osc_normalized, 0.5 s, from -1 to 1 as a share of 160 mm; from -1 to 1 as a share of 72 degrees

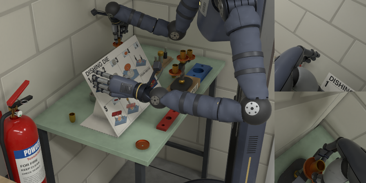R 443 -491 174, 0 0 -100, -30 -95 0, 26, tips 14 25 124, 24 66 126, 7 66 125, -9 40 58, -21 41 52. L 476 133 303, 36 -91 -18, -90 -29 -32, 96, tips 15 12 123, 21 -106 124, 4 -106 125, -13 -107 122, -28 -104 102. Base. Camera 447 1399 989, -4 -86 -51, -100 6 -2

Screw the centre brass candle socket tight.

[0.001, -0.002, -0.001, -0.001, -0.002, 0.164, 0.35, 0.000, 0.000, 0.000, 0.000, 0.007, 0.000, 0.000, 0.010, -0.001, 0.000, -0.007, 0.024, -0.002, -0.008, 0.034, 0.000, 0.000, 0.000, 0.000, 0.000, 0.000, -1.00, 0.000, 0.000, 0.000, 0.000, 0.000, 0.000, 0.000, 0.000, 0.000, 0.000, 0.000, 0.000, 0.000, 0.000, 0.000, 0.000, 0.000, 0.000]
